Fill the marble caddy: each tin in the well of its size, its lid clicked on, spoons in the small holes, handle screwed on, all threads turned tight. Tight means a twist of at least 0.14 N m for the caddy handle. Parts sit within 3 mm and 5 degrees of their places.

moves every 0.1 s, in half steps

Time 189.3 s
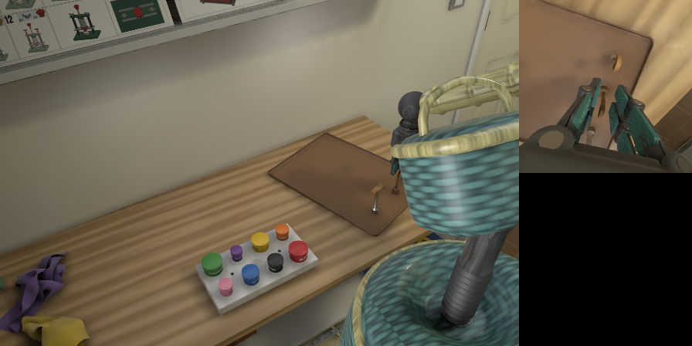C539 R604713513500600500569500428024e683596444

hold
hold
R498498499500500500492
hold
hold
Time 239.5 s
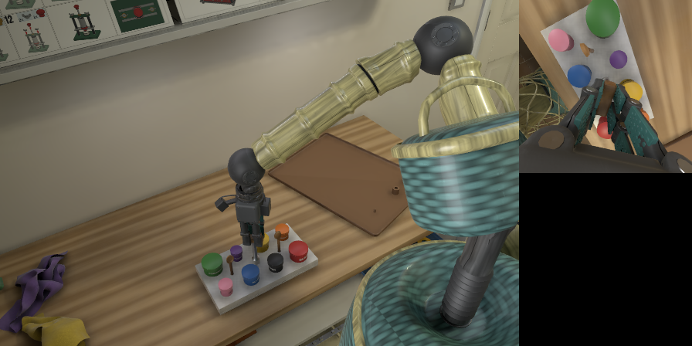C539 R486702440500600500531501595018e590588459

R499502497501608498500e471442440
R499502497499608497500
R501502498499608497500e467448433
R501502498499610497500
R501502498499610497500e459452424
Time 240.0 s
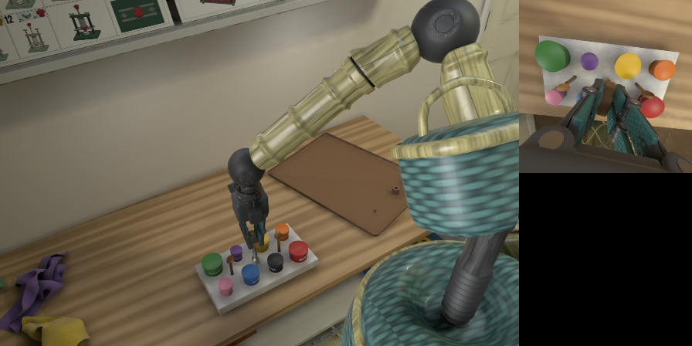C539 R486702440500600499598501521018e582572440

R501504498501608498500
R501504498501608498500e454460416
R501504498501608498500
R501504498501608498500e449470410
R501504498501608496500
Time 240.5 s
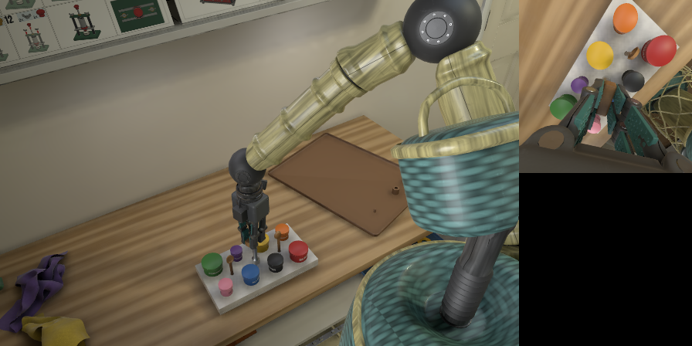C539 R485702440498600499567500426018e571562419

R501504498501580496500
R501504498501534496500
hold
hold
R500500500500500500500
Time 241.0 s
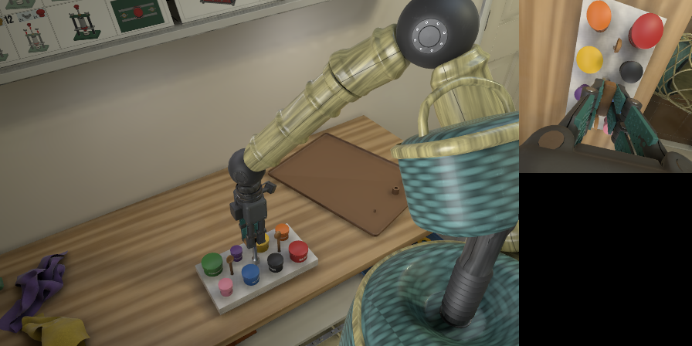C539 R485702440498600499546500411018e566559409

hold
hold
hold
R501502498501490498540
R501504498501476498540
R501504498501442498540
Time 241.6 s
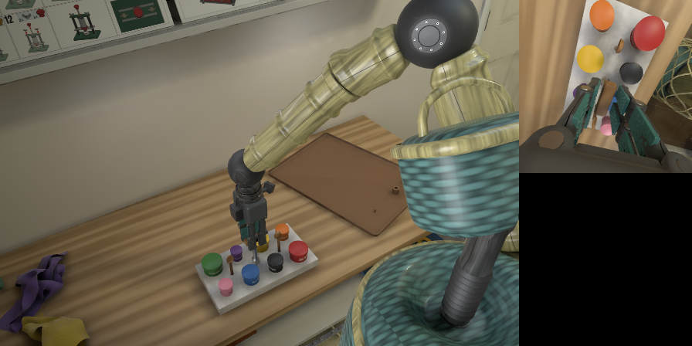C539 R485702440499600499553500415039e566560411

R501500498503410499525e538518571
R500498500502394501500
R500498500500392500500
R498500499500392500500e544540586
R498500499500392500500
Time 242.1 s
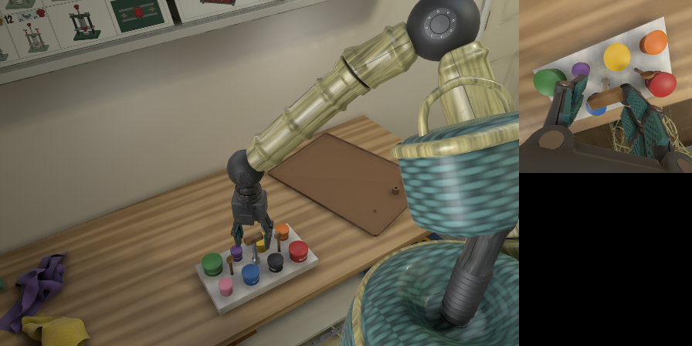C539 R485702440500600500600500496064e578567432

R502500501500394500500e539548580
R500498500500394500500
R500500500500392500500e532556571
R500500500500392500500
R500500500500392500500e526558563
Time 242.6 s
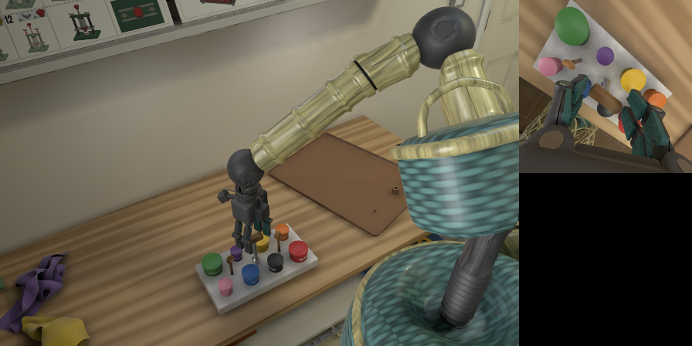C539 R486702440500600500554500584064e588582452

R500500500500394500500e523560560
R498502499502394501500e518558554
R498500499502392501500
R501500498500392500500e516556543
R500500500501392498500e514558542
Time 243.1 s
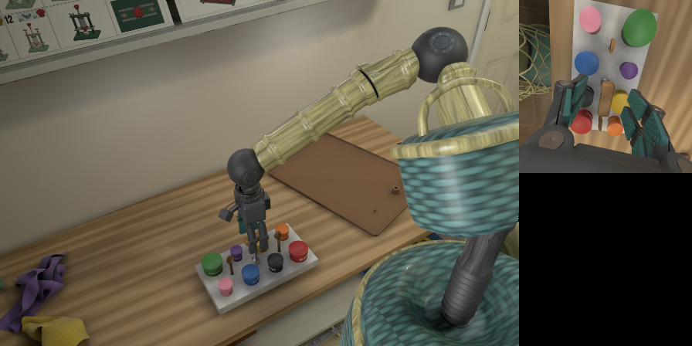C539 R486702440500600500455500589064e593597467

R500500500502392501500
R500500500502394501500e510552533
R501500498500396500500
R500502500500396500500e507546525
R499500502502398501500e505544523
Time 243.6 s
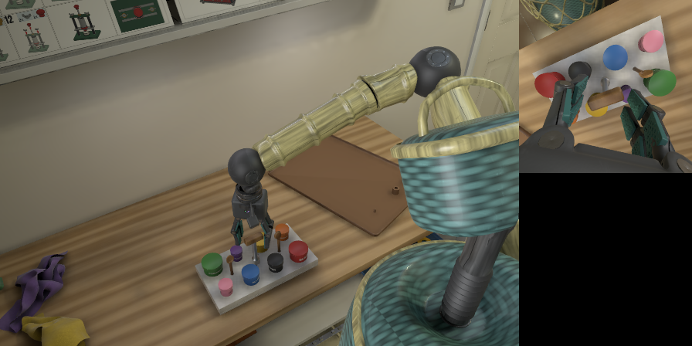C539 R486702440500600500400500508064e596611476

R500500500502398501500e503546522
R501500498501398498500e502546521
R500500500501398498500
R498500499502396501500e503540516
R498500499502396501500
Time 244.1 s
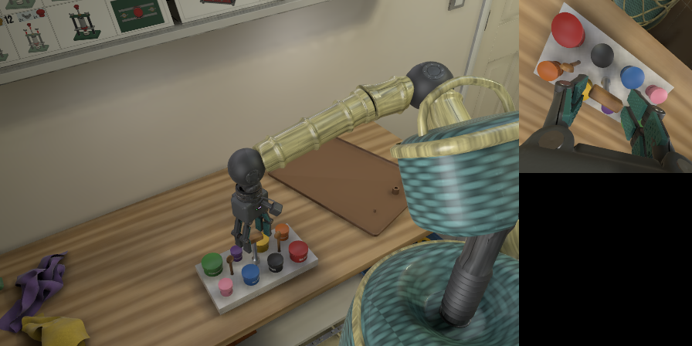C539 R486702440500600500439500421064e597623481

R500502500500398500500e501540515
R500500500500398500500e501542515
R500500500500422500500
R500500500500464500500
hold
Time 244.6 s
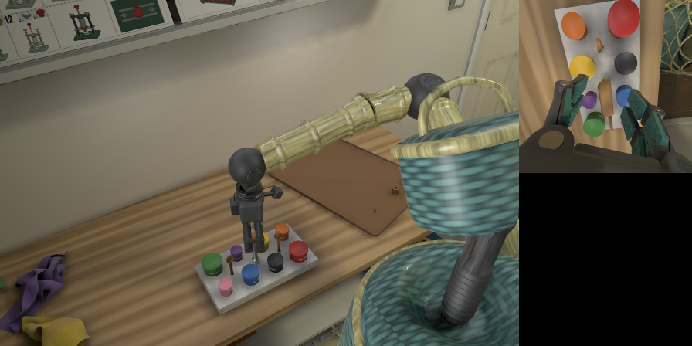C539 R486702440499600499509499400064e597631484

hold
hold
R500500500500504500460
R500498500500508500460
R500500500500518500460e499496497
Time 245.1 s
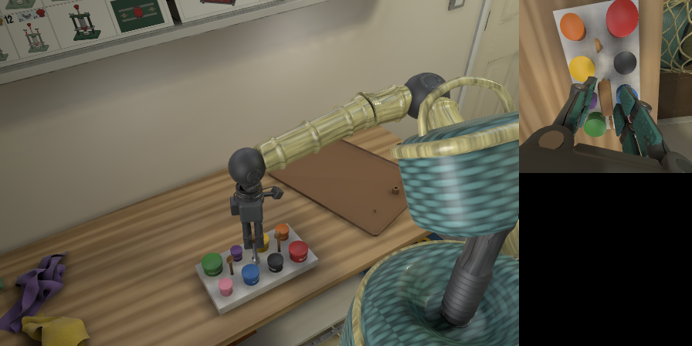C539 R486702440499600499505499400027e597630484

R500500500500532500470
R500500500500552500500e499486496
R500500500500570500500
R500500500500586500500e499468489
R500500500500598500500e498466487
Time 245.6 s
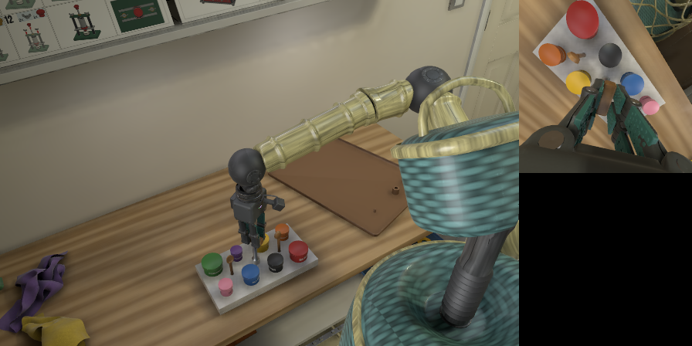C539 R486702440499600500444500417018e597625482

R500500500498604499500
R500500500498604499500e495460482
R501500498498604499500e495460482
R501500498498604499500e493460481
R501500498499602497500
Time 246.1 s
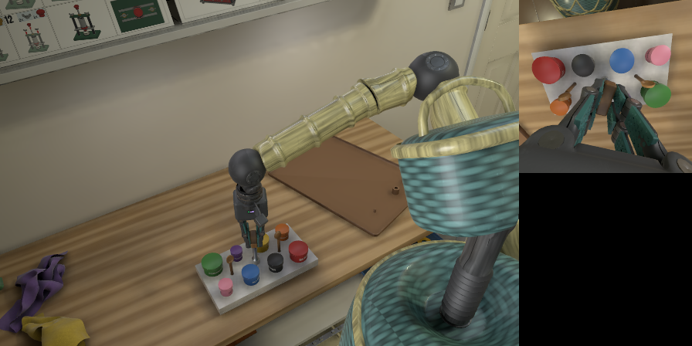C539 R486702440499600501400499502018e596614477

R501500498498602499500e491458476
R501500498498606499500
R499502497498608499500e488454471
R499502497498608499500
R499502497498608499500e488448465
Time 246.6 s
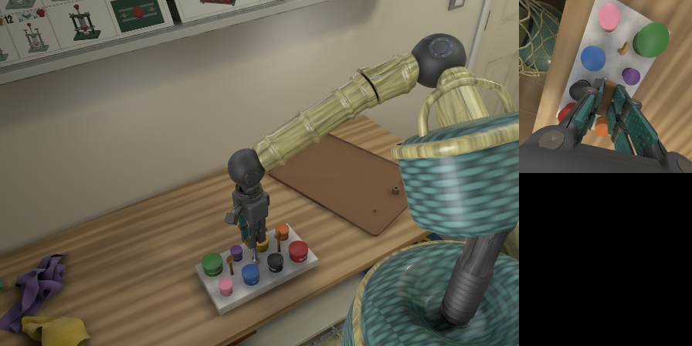C539 R486702440500600500450500586018e594600469

R499502497498608499500e484450463
R499502497498608499500e482448458
R499502497500608500500e480446452
R499502497501610498500
R499502497499610497500e471442440
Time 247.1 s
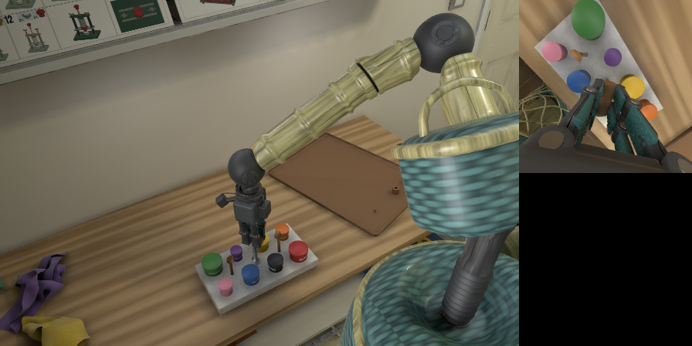C539 R486702440500600500550500587018e589585456

R499502497499608497500e471446440
R499502497499608497500
R499504497501608498500e464448430
R501504498501608498500
R501504498499608497500
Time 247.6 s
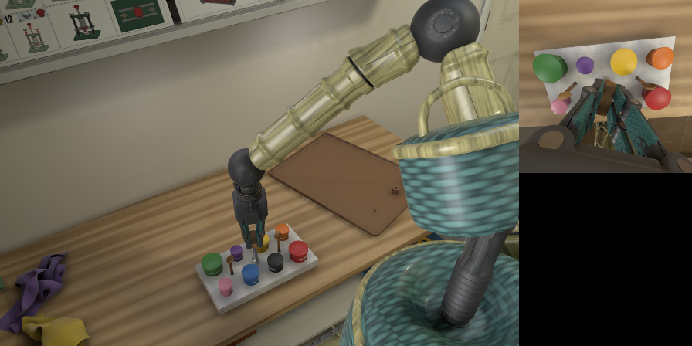C539 R486702440499600499600501501018e581571438

R501504498501608498500e454458416
R501504498501610498500
R501504498501610498500e447466409
R501504498501608496500
R501504498501578496500e456484429
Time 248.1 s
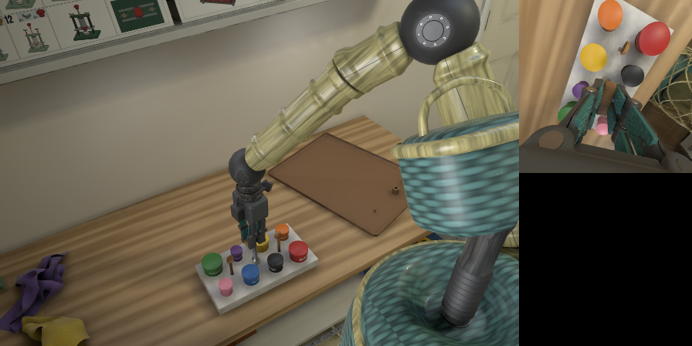C539 R485702440499600499553500415018e569561415

R501504498503534497500
hold
hold
R500500500500500500500
hold
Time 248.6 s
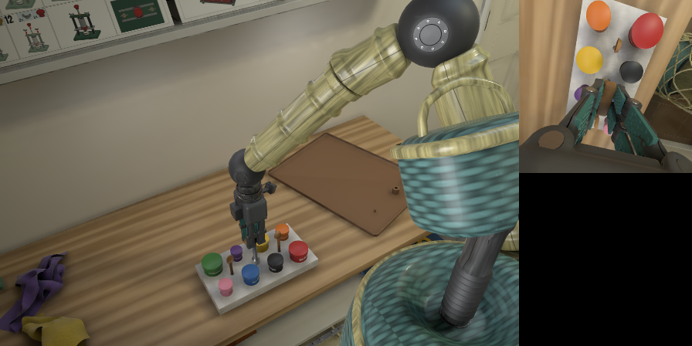C539 R485702440499600499545500411018e567560411

hold
hold
R501502498501490498540
R501504498501476498540
R501504498501446498540
R501500498500416500528e536520566
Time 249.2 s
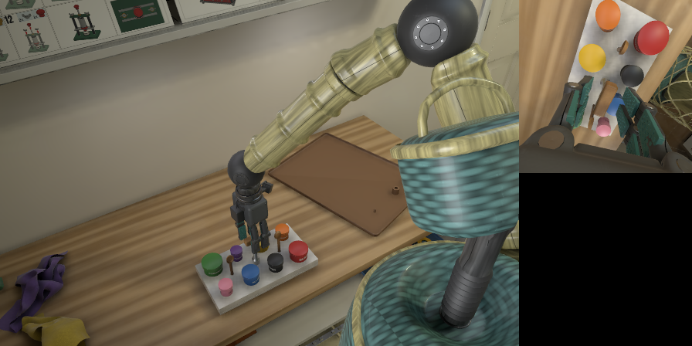C539 R485703440500600500563500423057e568561415

R500498500500402500500e545528582
R502500501500400500500
R498500499500402500500e540536578
R498498499500402500500
R499498502500400500500e535544574
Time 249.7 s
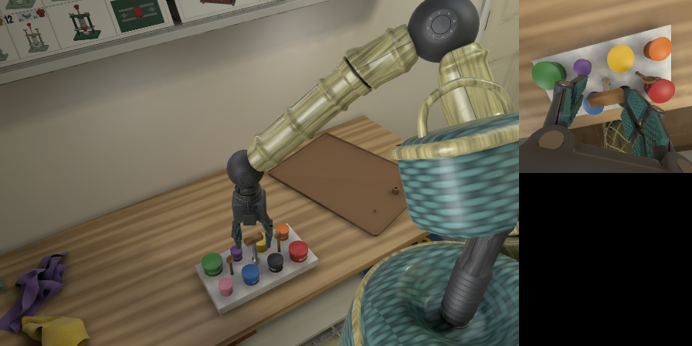C539 R486702440500600499600500507064e580570436

R500500500500400500500
R500500500500402500500e530550569
R501500498502402501500
R500500500502402501500e525552559
R498500499500402500500
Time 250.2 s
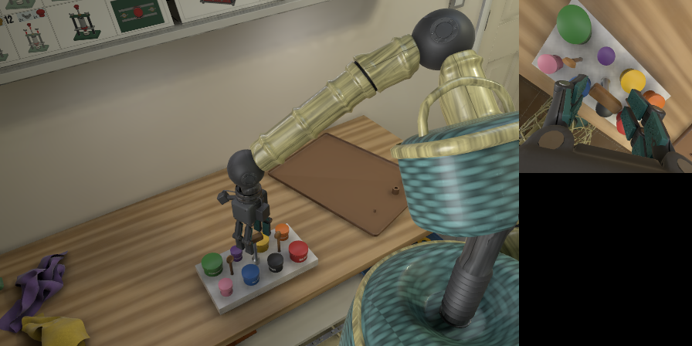C539 R486702440500600500552499586064e588584454

R500500500500402500500e521556553
R500500500500400500500
R500500500500400500500e516552543
R498500499500408500500
R500502500500444500500e506530521
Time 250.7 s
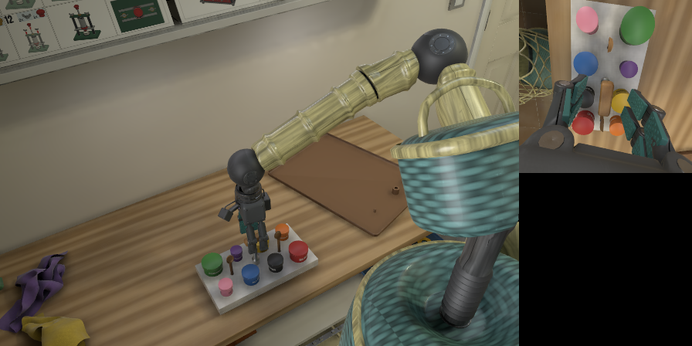C539 R486702440500600500461500592064e593598467

hold
R501500498500498500500
hold
hold
R498500499500504500460
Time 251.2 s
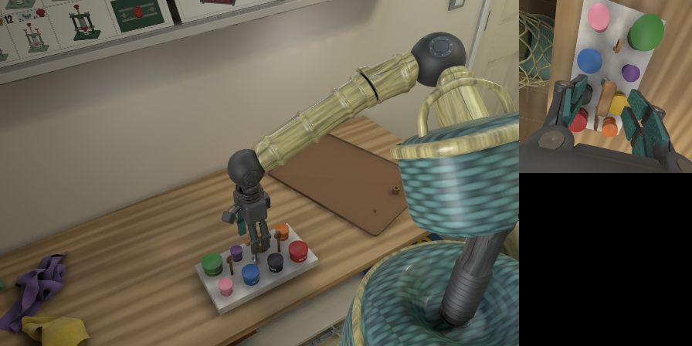C539 R486703440500600500454500589064e593599468

R498498499500510500460
R500498500500520500460
R500500500500530500460e497486491
R501500498500550500500
R501500498500570500500e490466474
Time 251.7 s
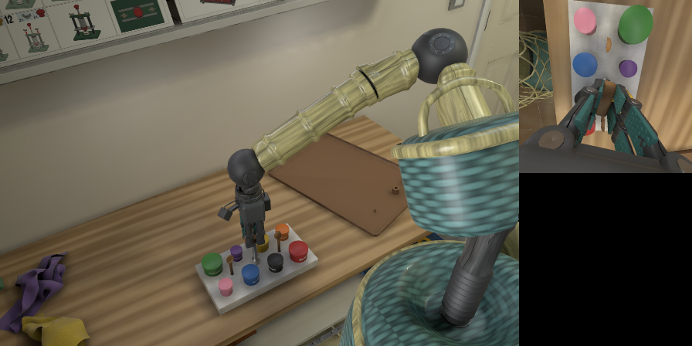C539 R486702440500600500478500598018e592595465

R501502498500582500500
R501502498500590500500e482454458
R501502498501592498500
R501502498501592498500e477452448
R501502498499594497500
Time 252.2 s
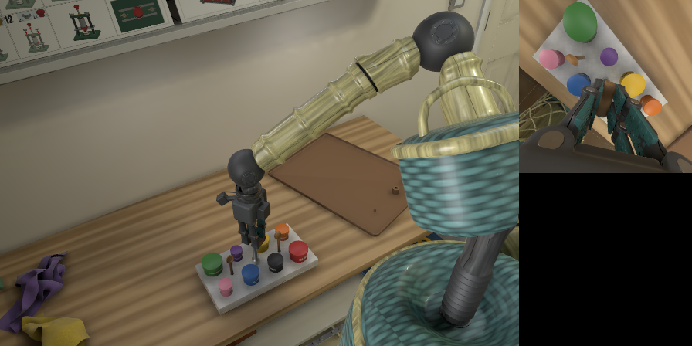C539 R486702440500600500559500581018e588583454

R501502498498594499500e472452443
R501502498501592498500
R501502498499592497500e465456438
R501502498499592497500e467462439
R501504498499592497500
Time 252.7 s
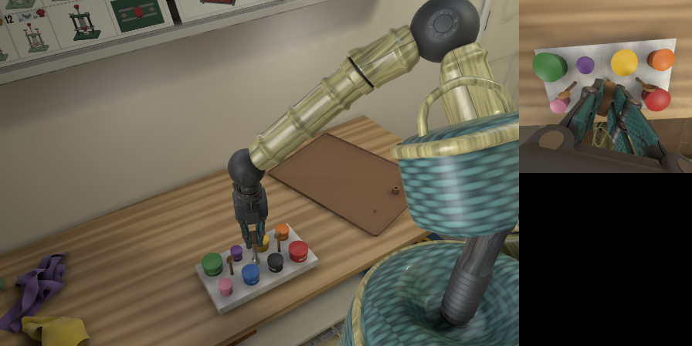C539 R486702440499600499600501505018e581570437

R501504496501592498500e460464428
R501504496501592498500
R501504498501586498500
R501504498501576498500e460480435
R501504498501562496500
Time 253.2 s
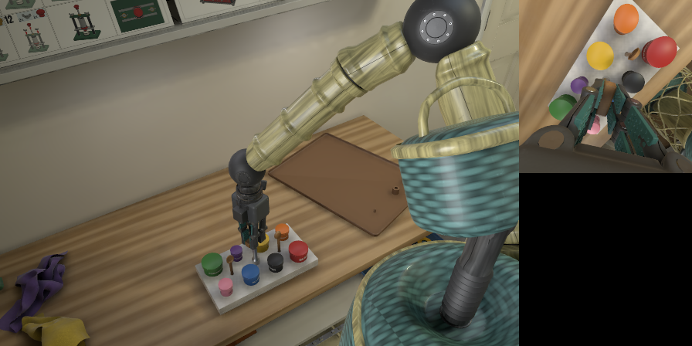C539 R486702440499600499571500429018e571562419

R501504498501546496500
R501504498501532498500e480494470
R501504498501522498500
R501504498501512498500
hold
